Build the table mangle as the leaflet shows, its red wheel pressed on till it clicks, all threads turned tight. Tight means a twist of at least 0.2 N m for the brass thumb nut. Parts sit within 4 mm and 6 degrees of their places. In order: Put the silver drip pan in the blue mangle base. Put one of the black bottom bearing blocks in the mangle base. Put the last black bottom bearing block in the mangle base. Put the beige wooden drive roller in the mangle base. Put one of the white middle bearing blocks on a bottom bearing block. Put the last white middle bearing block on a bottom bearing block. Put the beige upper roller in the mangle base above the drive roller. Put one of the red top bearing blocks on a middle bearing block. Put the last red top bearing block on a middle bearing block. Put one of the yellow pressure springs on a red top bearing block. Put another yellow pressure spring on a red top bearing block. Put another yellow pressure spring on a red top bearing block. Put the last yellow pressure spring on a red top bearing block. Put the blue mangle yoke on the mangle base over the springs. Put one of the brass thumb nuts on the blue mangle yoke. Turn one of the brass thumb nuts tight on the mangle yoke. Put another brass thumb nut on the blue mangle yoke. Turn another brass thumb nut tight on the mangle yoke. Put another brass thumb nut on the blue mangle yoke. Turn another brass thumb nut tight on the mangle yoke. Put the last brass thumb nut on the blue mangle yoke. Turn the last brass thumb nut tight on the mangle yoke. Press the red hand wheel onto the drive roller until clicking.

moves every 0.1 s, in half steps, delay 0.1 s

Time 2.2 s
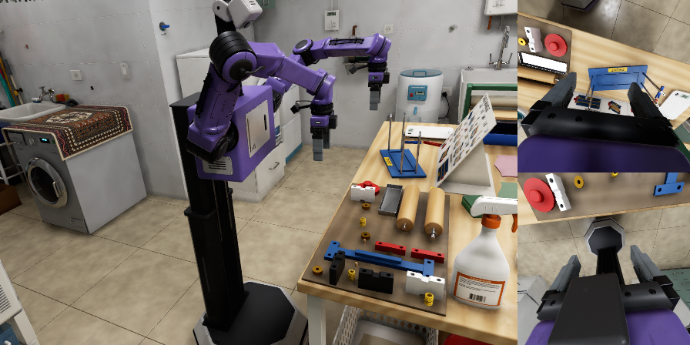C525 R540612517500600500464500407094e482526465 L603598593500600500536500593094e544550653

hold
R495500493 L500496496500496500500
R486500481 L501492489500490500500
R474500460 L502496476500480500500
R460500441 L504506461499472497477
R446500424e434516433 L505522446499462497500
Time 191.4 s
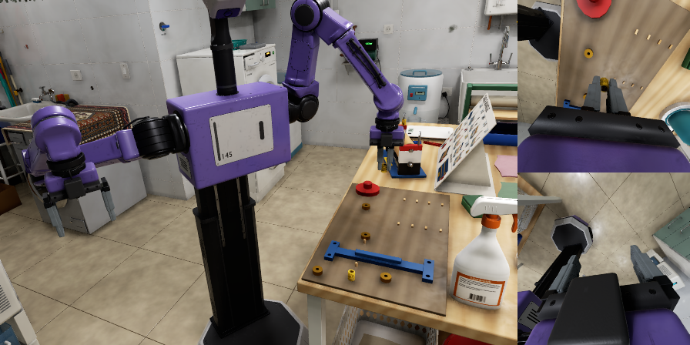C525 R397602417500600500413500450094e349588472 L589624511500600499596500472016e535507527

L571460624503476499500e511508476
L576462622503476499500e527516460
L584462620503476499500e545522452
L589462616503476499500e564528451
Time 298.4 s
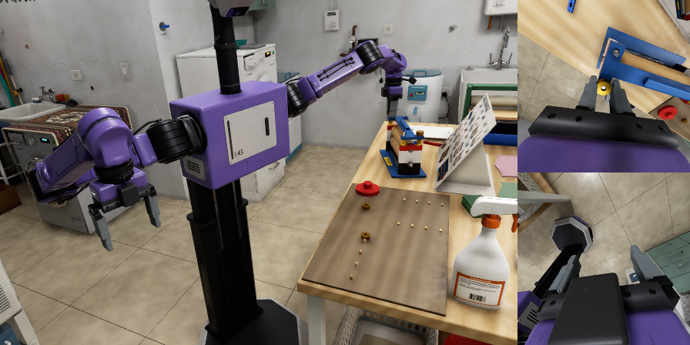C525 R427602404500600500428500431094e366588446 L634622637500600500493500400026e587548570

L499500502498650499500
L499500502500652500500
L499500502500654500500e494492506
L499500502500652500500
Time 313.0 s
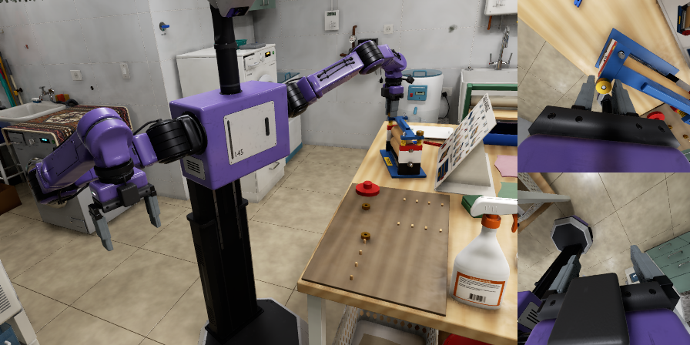C525 R427602404500600500428500431094e366588446 L634622637500600500517500401033e587548570

L500500500500500500483
hold
hold
hold
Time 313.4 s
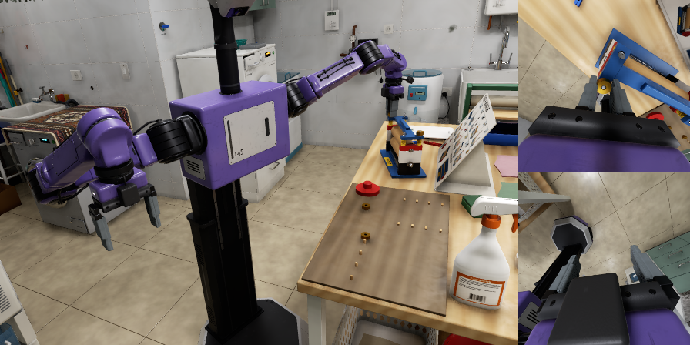C525 R427602404500600500428500431094e366588446 L634622637500600500517500402026e587548570

L500500500500504500500
L500500500500538500500e502506497
L500500500500584500500
L500500500500622500500
L500500500501642498500
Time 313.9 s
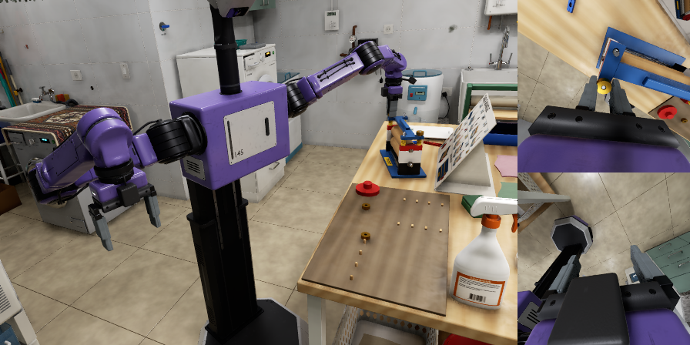C525 R427602404500600500428500431094e366588446 L634622637500600500493500400026e587549569

L500500500501650498500e496492503
L500500500500652500500
L500500500500654500500
L499500502500654500500e497494505
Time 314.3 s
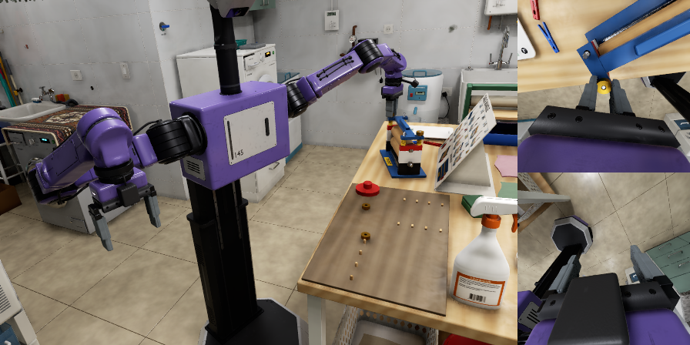C525 R427602404500600500428500431094e366588446 L634622637500600500423500436026e587547570

L499500502500654500500
L499500502500652500500
L500500500500652500500
L500500500500652500500e493490508
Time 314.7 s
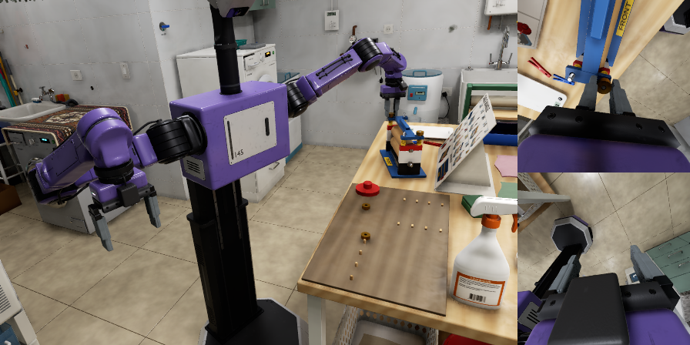C525 R427602403500600500428500431094e366588446 L634622637500600500401500515026e586546571

L500500500500654500500
L500500500500654500500
L500500500500654500500e491488511
L500500500500654500500
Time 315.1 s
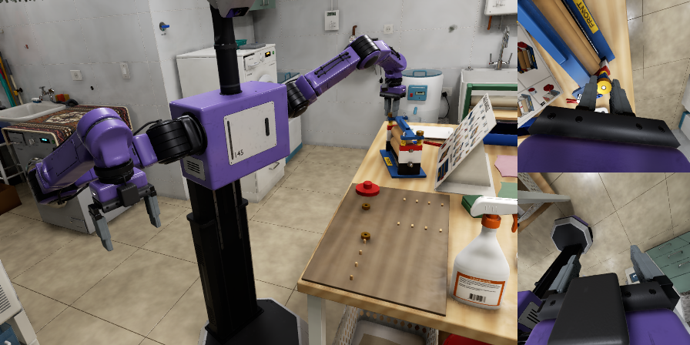C525 R427602404500600500428500431094e366588446 L634622637500600500445500583026e585544573

L500500500500652500500e491488511
L500500500500652500500
L500500500500652500500e489488515
L500500500500654500500
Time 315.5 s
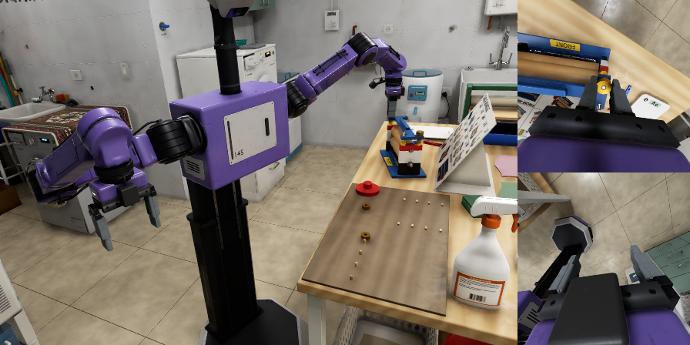C525 R427602404500600500428500431094e366588446 L634622637500600500525500597026e583542575

L500500500500654500500
L500500500500654500500e488486518
L500500500500654500500
L500500500500654500500
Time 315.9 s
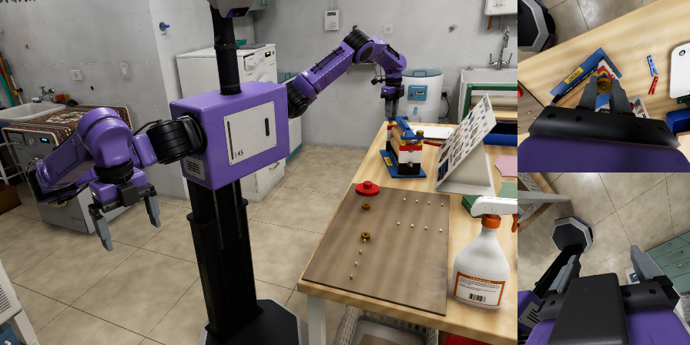C525 R427602404500600500428500431094e366588446 L634622637500600500589500546026e581540578

L500500500500652500500e485486523
L500500500500652500500
L500500500500652500500
L500500500500650500500e482490529
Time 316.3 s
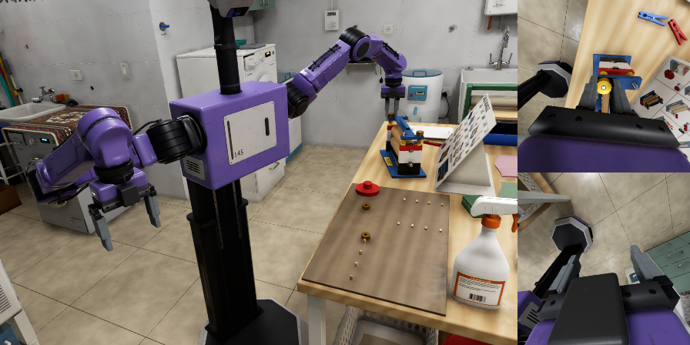C525 R427602404500600500428500431094e366588446 L634622637500600500594500465025e578538581

L500500500500616500500
L500500500500570500500
hold
hold
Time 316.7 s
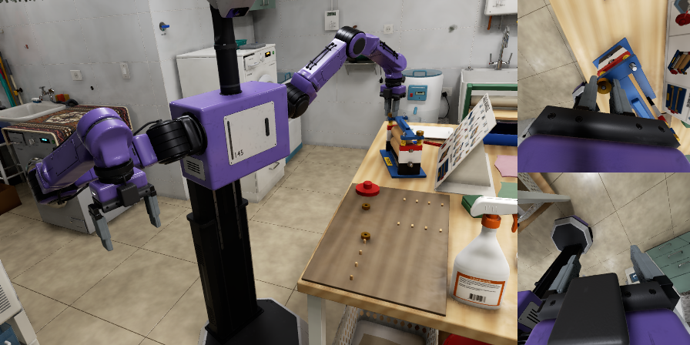C525 R427602404500600500428500431094e366588446 L634622637500600500558500418025e576536585

hold
hold
L500500500499500502510
L500500500499500502507
hold
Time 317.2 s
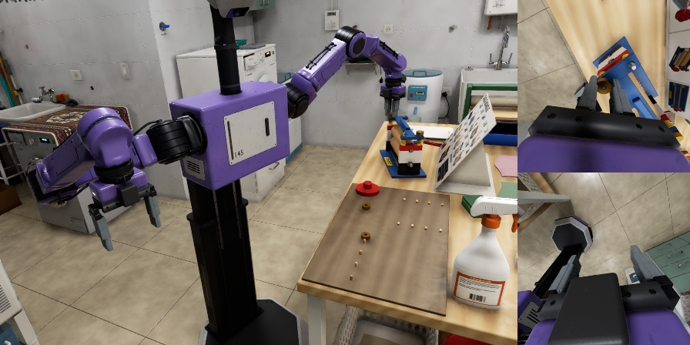C525 R427602404500600500428500431094e366588446 L634622637500600500556500417025e575536585

hold
L500500500500484500500
L500500500500442500500
L500498500500398500500
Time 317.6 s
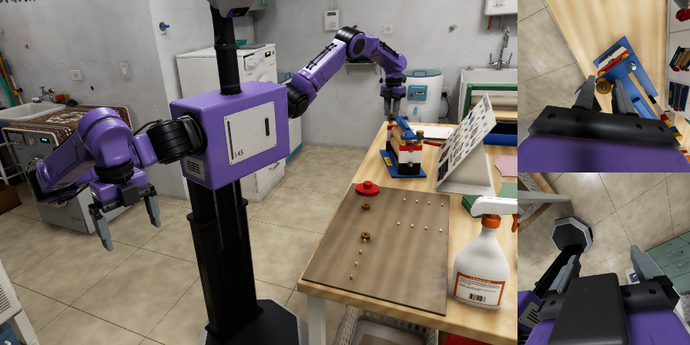C525 R427602404500600500428500431094e366588446 L634622637500600500557500418032e576536585

L500498500500368500500e518510471
L500498500500356500500
L500500500500352500500
L500500500500350500500
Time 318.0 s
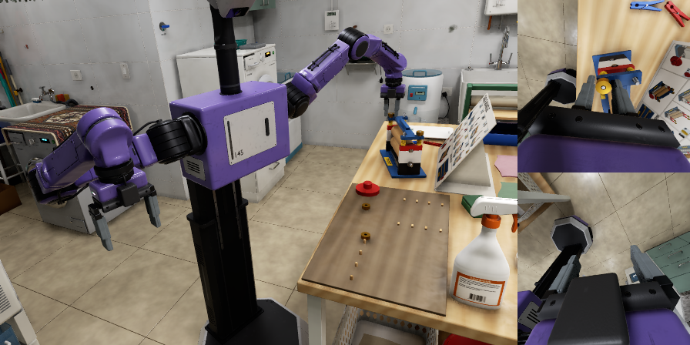C525 R427602404500600500428500431094e366588446 L634622637500600500594500466032e578538582

L500500500500350500500e519516474
L499500502500350500500
L500500500500350500500
L500500500500350500500
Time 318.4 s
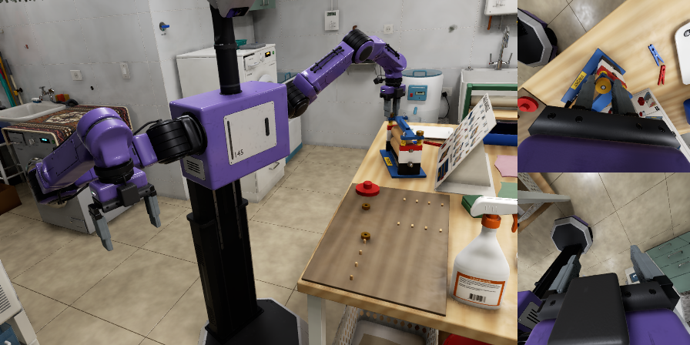C525 R427602404500600500428500431094e366588446 L634622637500600500589500545032e581540578

L500500500500350500500e512516482
L498500499500350500500
L498500499500350500500
L500500500500350500500e512514486
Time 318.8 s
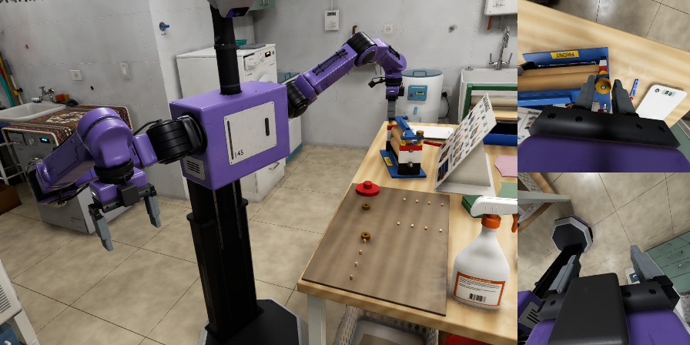C525 R427602404500600500428500431094e366588446 L634622637500600500527500596032e583542575

L500500500500350500500
L500500500498350499500
L500500500498350499500e509514491
L500498500498350499500
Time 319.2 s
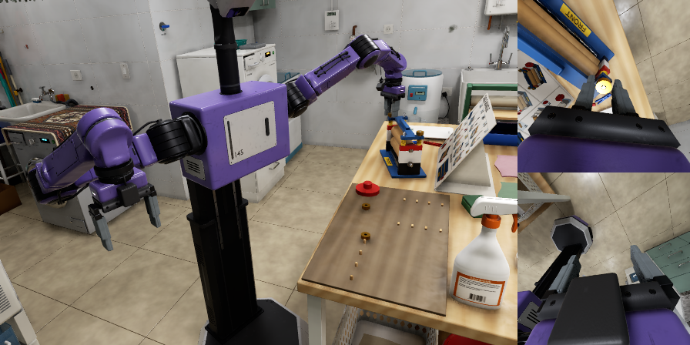C525 R427602404500600500428500431094e366588446 L634622637500600500448500586032e584544573

L500498500500350500500
L500498500500350500500e508512490
L500500500500350500500
L500500500500366500500
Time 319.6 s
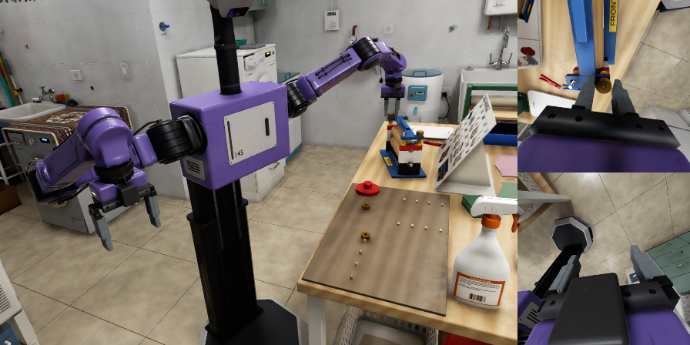C525 R427602404500600500428500431094e366588446 L634622637500600500402500520032e586546571

L500500500500408500500
hold
hold
hold
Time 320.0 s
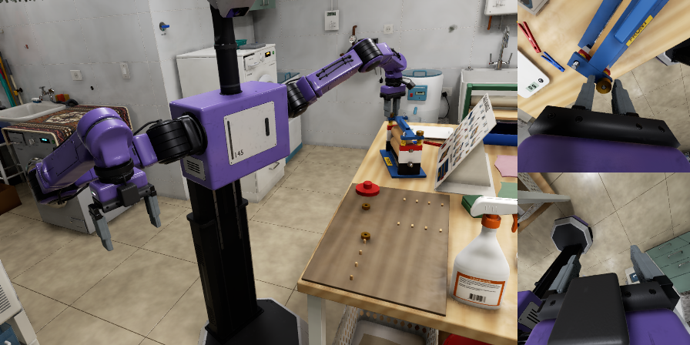C525 R427602404500600500428500431094e366588446 L634622637500600500407500463032e586547570

hold
L500500500500500500483
hold
hold
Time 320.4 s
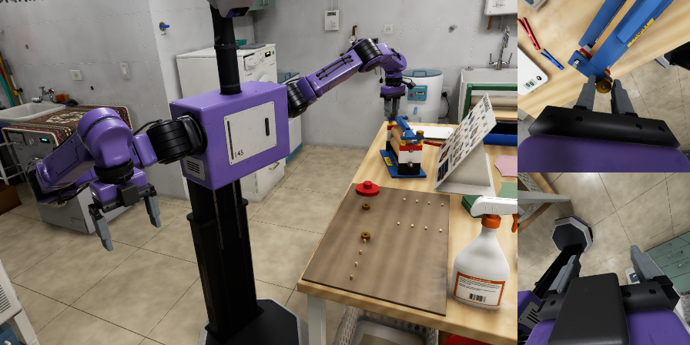C525 R427602404500600500428500431094e366588446 L634622637500600500408500461025e586547570

hold
L500500500498504499500
L500500500500534500500e502502501
L500500500500576500500
L500500500500612500500
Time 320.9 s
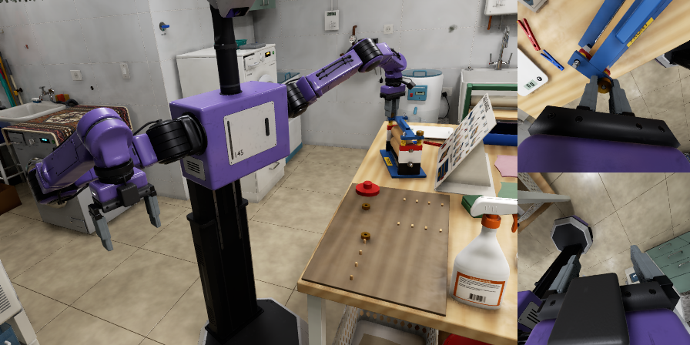C525 R427602404500600500428500431094e366588446 L634622637500600500407500464024e586547571

L500500500500630500500e496492507
L500500500500636500500
L500500500500638500500e497494505
L500500500500640500500
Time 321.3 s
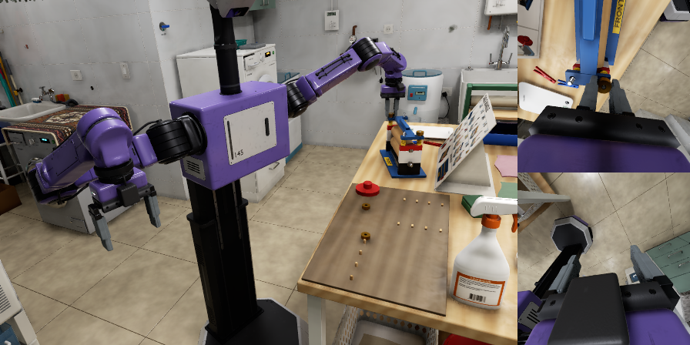C525 R427602404500600500428500431094e366588446 L634622637500600500404500527024e585546571

L500500500500640500500
L500500500500640500500
L500500500500640500500e493490512
L500500500500640500500
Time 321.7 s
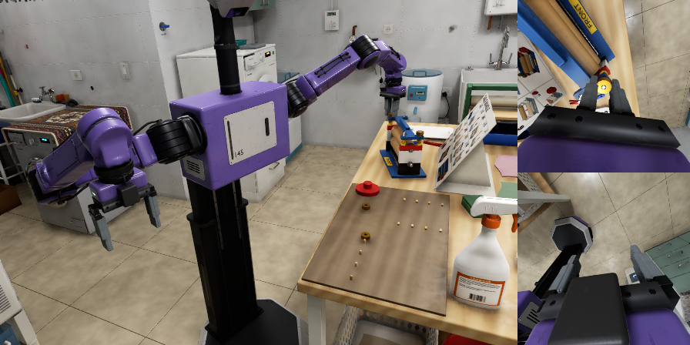C525 R427602404500600500428500431094e366588446 L634622637500600500449500586024e584544573

L500500500500640500500
L500500500500640500500e491490511
L500500500500640500500
L500500500500640500500
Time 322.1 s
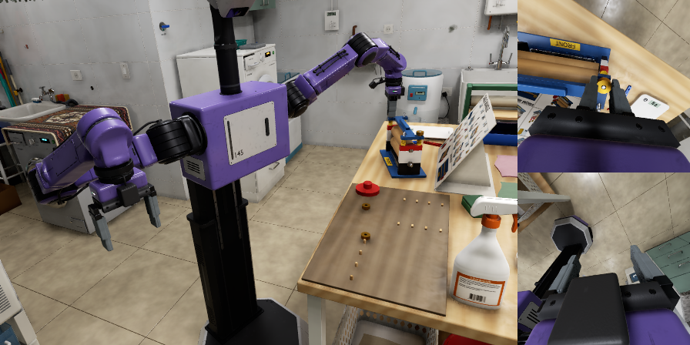C525 R427602404500600500428500431094e366588446 L634622637500600500523500597024e583542575

L500500500500640500500
L500500500500640500500e489488516
L500500500500640500500
L500500500500640500500
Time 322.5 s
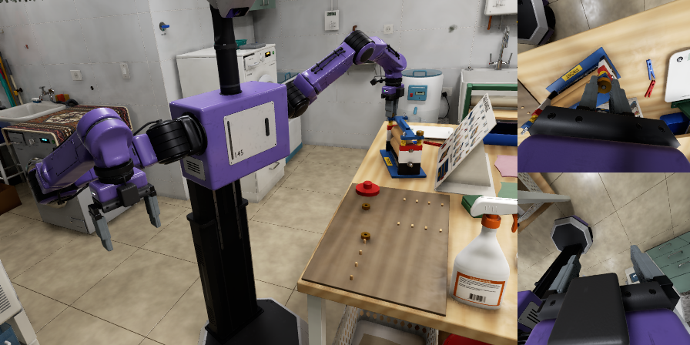C525 R427602404500600500428500431094e366588446 L634622637500600500584500554024e581540577

L500500500500638500500
L500500500500618500500e489490516
L500500500500590500500
L500500500500556500500
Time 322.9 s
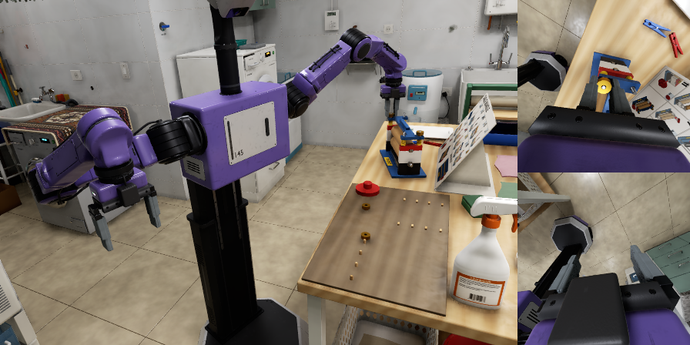C525 R427602404500600500428500431094e366588446 L634622637500600500599500483024e579538581

L500500500500530500500
hold
hold
hold
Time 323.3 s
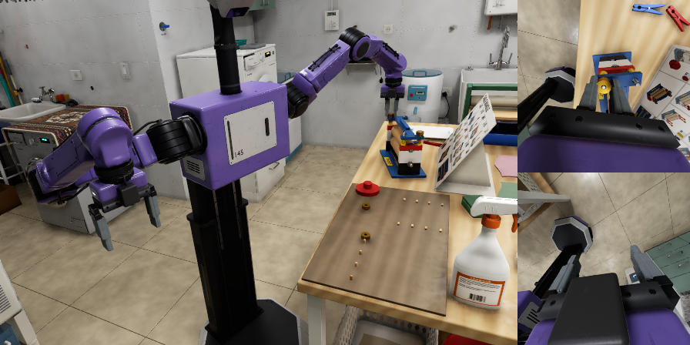C525 R427602404500600500428500431094e366588446 L634622637500600500592500461024e578538581

hold
L500500500500502500510
hold
hold
hold
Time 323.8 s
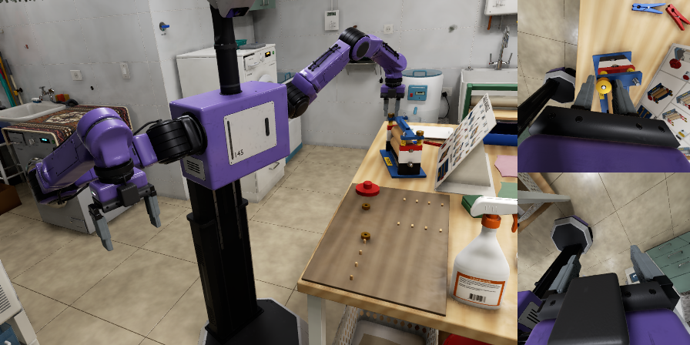C525 R427602404500600500428500431094e366588446 L634622637500600500591500460034e578538581

L500492500
L499476502
L500452496
L501430478500496500500
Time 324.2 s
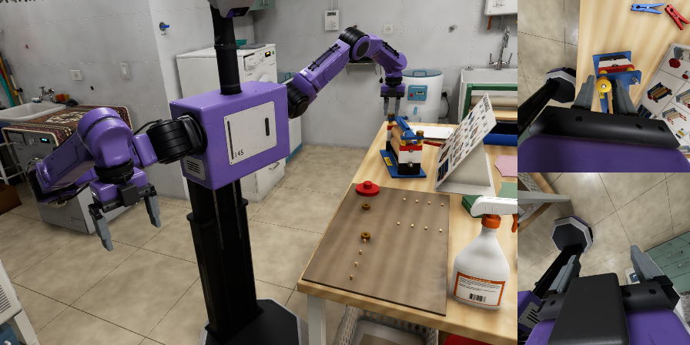C525 R427602404500600500428500431094e366588446 L634620637500600500591500459034e578537581

L502422451500494500507
L502432414500492500500e479452431
L502450382500490500500e479452410
L500472360500490500500e477456398
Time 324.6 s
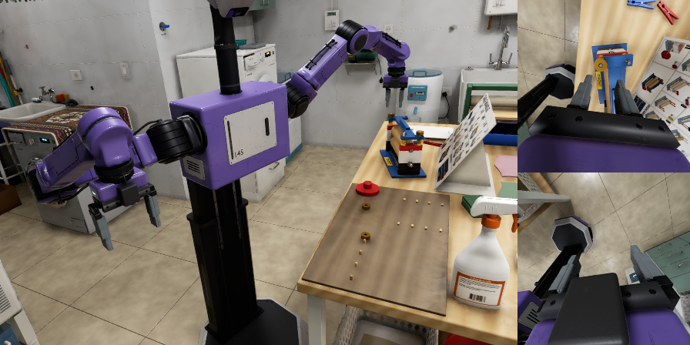C525 R427602404500600500428500431094e366588446 L634609629500600500593500462041e575531576

L496490351499488502500e473462396
L491504348499490502500e471470399
L486512348497488501500e469476400
L483518351497490501500
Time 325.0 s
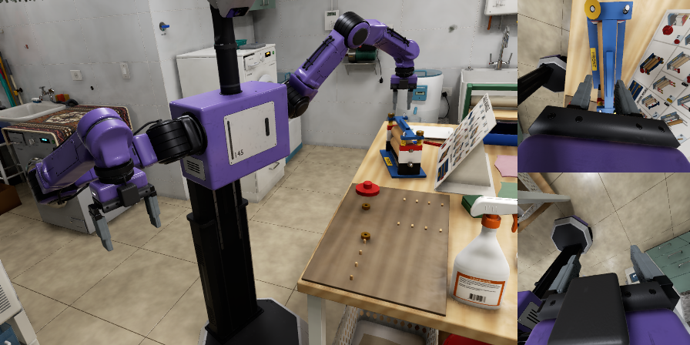C525 R427602404500600500428500431094e366588446 L634607606500600501595500468041e571525560

L478522350499488502500
L474526353499488502500
L470530353499488502500e457496409
L463532356500490500500e453500412
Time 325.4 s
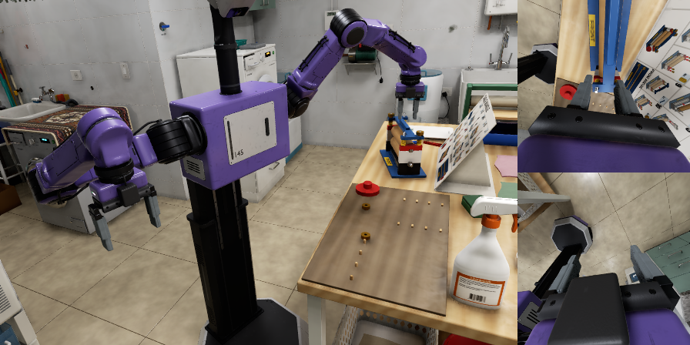C525 R427602404500600500428500431094e366588446 L631611582500600500597500474041e566522545

L461534357500490500500e449502414
L454536360499490502500e448504421
L452538361497488501500e445506426
L447540365497488501500e443510429
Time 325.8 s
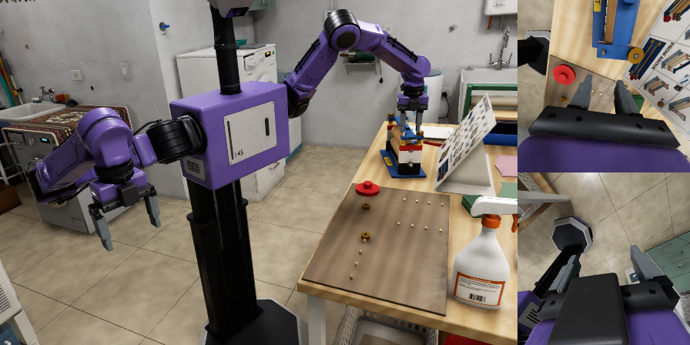C525 R427602404500600500428500431094e366588446 L625616560500600501598500480041e558522531

L444542366499488502500
L438542369499488502500e441502454
L435542370500488500500e446490477
L430544374498490499500e451480498
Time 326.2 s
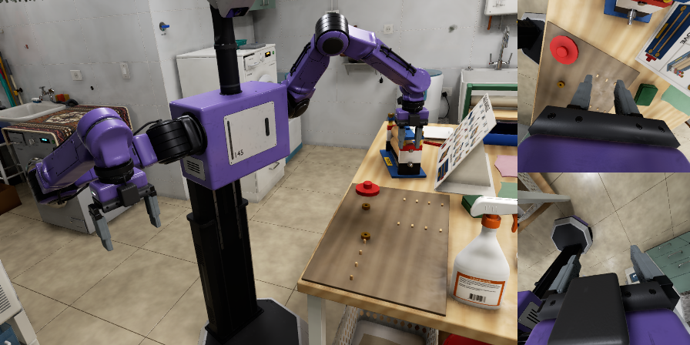C525 R427602403500600500428500431094e366588446 L616622538500600501599500486041e549524520

L427544377498490499500e461478508
L423544379497490501500e471482511
L422544381499488502500e478484511
L418546384499488502500e484490507
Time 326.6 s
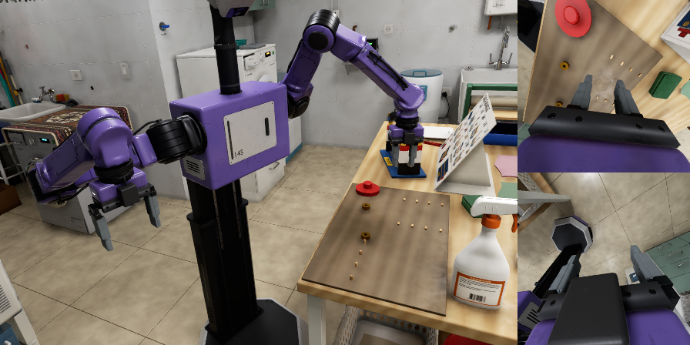C525 R427602404500600500428500431094e366588446 L605630519500600500600500492041e541521519

L416548384500490500500e491496504
L412548387498490499500e494500499
L407550391497490501500e498504492
L405550395497488501500e502510485
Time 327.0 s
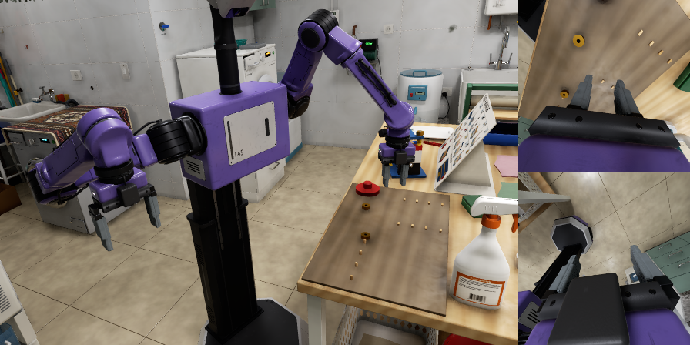C525 R427602404500600500428500431094e366588446 L592637500501600501600500498041e539520519

L402552397497488501500e503516479
L401554399497488501500e502524471
L403556407499490502500e502528467
L414554420499492502500e505530466
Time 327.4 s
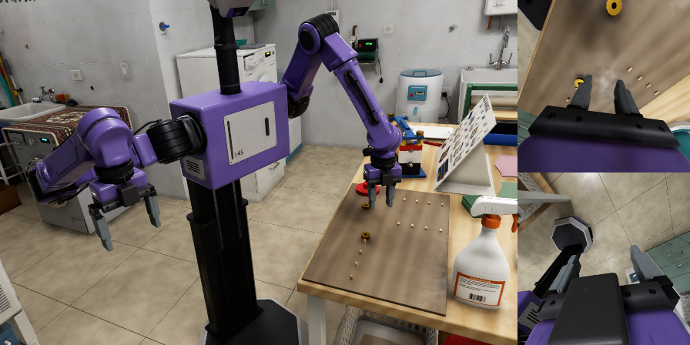C525 R427602404500600500428500431094e366588446 L577646484500600501600500505041e539522516

L431548439e509530471
L454542459e513526477
L473536478498498499500e515522485
L489526491e516514493
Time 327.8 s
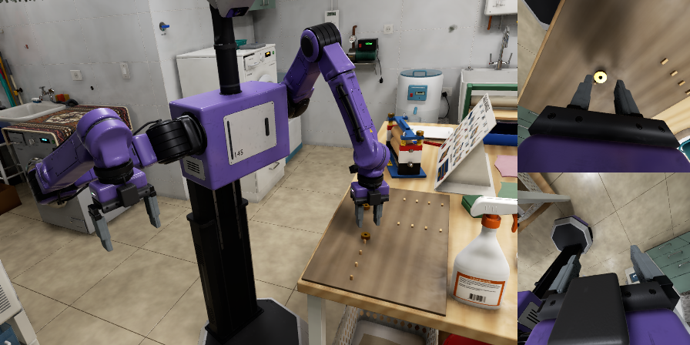C525 R427602403500600500428500431094e366588446 L566653474500600501600500508041e539527511

Le515508497
L500506500
hold
hold
